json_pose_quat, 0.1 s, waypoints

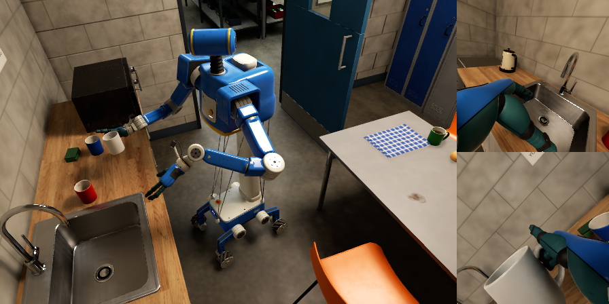R 659 -131 1101, 62 79 -2, 79 -62 -1, 0, tips 63 96 80, 22 46 55, 5 46 59. L 567 320 1134, 60 -54 -59, -67 -74 0, 96, tips 15 12 123, 21 -106 124, 4 -106 125. Base. Camera 703 1241 2034, -36 -67 -65, -85 52 -7
{"right": {"position": [0.659, -0.131, 1.101], "rotation": [0.308, -0.643, -0.309, -0.630], "gripper": 0.000, "thumb": [0.063, 0.096, 0.080], "index": [0.022, 0.046, 0.055], "middle": [0.005, 0.046, 0.059]}, "left": {"position": [0.567, 0.320, 1.134], "rotation": [0.164, 0.832, -0.320, 0.422], "gripper": 0.096, "thumb": [0.015, 0.012, 0.123], "index": [0.021, -0.106, 0.124], "middle": [0.004, -0.106, 0.125]}, "base": [0.000, 0.000, 0.000]}

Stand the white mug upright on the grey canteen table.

{"right": {"position": [0.659, -0.130, 1.102], "rotation": [0.306, -0.643, -0.308, -0.630], "thumb": [0.064, 0.096, 0.080], "index": [0.023, 0.048, 0.055], "middle": [0.005, 0.047, 0.056]}, "left": {"position": [0.566, 0.321, 1.134], "rotation": [0.161, 0.832, -0.321, 0.423]}, "base": [0.000, 0.007, 0.073]}
